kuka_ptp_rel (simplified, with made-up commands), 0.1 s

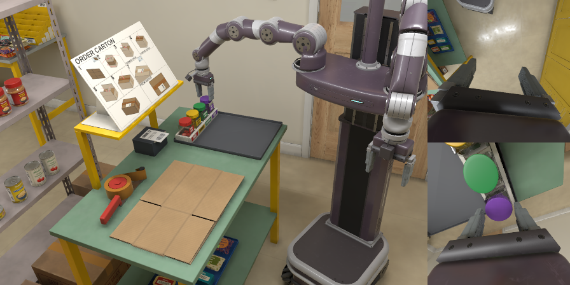R joints 83 86 -4 49 0 49 93, 131 -731 122, 0 1 -100, 9 -100 -1, 65. L joints 19 14 35 98 0 34 -19, 399 302 304, 0 0 -100, 0 100 0, 94. Torso joints 877. Base. Camera 1380 639 1080, -57 -61 -56, -69 72 -8

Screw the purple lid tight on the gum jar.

R: PTP_REL {A1 0.04, A2 -0.14, A3 0.24, A4 -0.11, A5 0.05, A6 0.02, A7 -12.39}
